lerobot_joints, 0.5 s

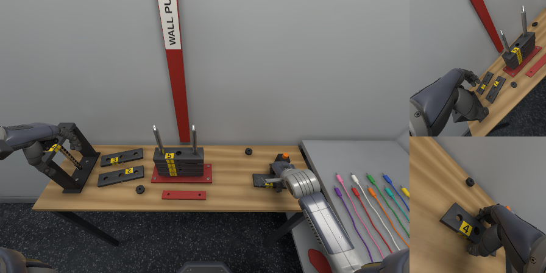R joints 93 26 -101 106 7 -64 17, 455 -288 776, 2 -15 -99, 100 -6 3, 66, tips 15 7 124, 24 88 126, 6 87 125, -10 40 66, -22 39 59. L joints 104 89 -71 116 99 -71 -1, 372 366 1050, 0 -1 -100, -97 25 0, 63, tips 15 -8 125, 24 -86 126, 6 -86 126, -10 -40 66, -22 -39 60. Torso joints 561. Base. Head 0 48. Camera 111 1 1421, 67 0 -74, 0 -100 0
{"right_j1.pos": 93.0, "right_j2.pos": 26.3, "right_j3.pos": -101.2, "right_j4.pos": 105.7, "right_j5.pos": 6.7, "right_j6.pos": -64.4, "right_j7.pos": 17.3, "right_grip.pos": 68, "right_thumb_x.pos": 14.8, "right_thumb_y.pos": 6.6, "right_thumb_z.pos": 124.2, "right_index_x.pos": 23.5, "right_index_y.pos": 87.7, "right_index_z.pos": 125.5, "right_middle_x.pos": 6.5, "right_middle_y.pos": 86.9, "right_middle_z.pos": 125.2, "right_ring_x.pos": -10.0, "right_ring_y.pos": 39.9, "right_ring_z.pos": 66.0, "right_little_x.pos": -21.5, "right_little_y.pos": 39.1, "right_little_z.pos": 59.4, "left_j1.pos": 103.7, "left_j2.pos": 88.9, "left_j3.pos": -70.6, "left_j4.pos": 116.4, "left_j5.pos": 98.6, "left_j6.pos": -70.6, "left_j7.pos": -0.9, "left_grip.pos": 66, "left_thumb_x.pos": 14.8, "left_thumb_y.pos": -7.7, "left_thumb_z.pos": 124.7, "left_index_x.pos": 24.1, "left_index_y.pos": -85.8, "left_index_z.pos": 125.6, "left_middle_x.pos": 6.2, "left_middle_y.pos": -86.0, "left_middle_z.pos": 125.9, "left_ring_x.pos": -9.9, "left_ring_y.pos": -39.9, "left_ring_z.pos": 66.0, "left_little_x.pos": -21.5, "left_little_y.pos": -38.7, "left_little_z.pos": 59.6, "t1.pos": 560.6, "forward.pos": 0.0, "left.pos": 0.0, "turn_left.pos": 0.0, "pan.pos": 0.0, "tilt.pos": 47.7}

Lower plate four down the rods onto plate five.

{"right_j1.pos": 93.2, "right_j2.pos": 26.3, "right_j3.pos": -101.4, "right_j4.pos": 105.6, "right_j5.pos": 6.7, "right_j6.pos": -64.3, "right_j7.pos": 17.3, "right_grip.pos": 37, "right_thumb_x.pos": 16.3, "right_thumb_y.pos": 34.2, "right_thumb_z.pos": 120.5, "right_index_x.pos": 22.8, "right_index_y.pos": 71.2, "right_index_z.pos": 123.9, "right_middle_x.pos": 5.6, "right_middle_y.pos": 70.6, "right_middle_z.pos": 122.9, "right_ring_x.pos": -10.0, "right_ring_y.pos": 40.9, "right_ring_z.pos": 64.0, "right_little_x.pos": -21.5, "right_little_y.pos": 39.1, "right_little_z.pos": 57.4, "left_j1.pos": 103.7, "left_j2.pos": 88.9, "left_j3.pos": -70.6, "left_j4.pos": 116.4, "left_j5.pos": 98.6, "left_j6.pos": -70.6, "left_j7.pos": -0.8, "left_grip.pos": 66, "left_thumb_x.pos": 14.7, "left_thumb_y.pos": -8.0, "left_thumb_z.pos": 124.7, "left_index_x.pos": 24.1, "left_index_y.pos": -85.7, "left_index_z.pos": 125.6, "left_middle_x.pos": 6.2, "left_middle_y.pos": -85.9, "left_middle_z.pos": 125.9, "left_ring_x.pos": -9.9, "left_ring_y.pos": -39.8, "left_ring_z.pos": 66.0, "left_little_x.pos": -21.3, "left_little_y.pos": -38.7, "left_little_z.pos": 59.6, "t1.pos": 560.5, "forward.pos": 0.0, "left.pos": -0.1, "turn_left.pos": 0.0, "pan.pos": 0.1, "tilt.pos": 47.7}
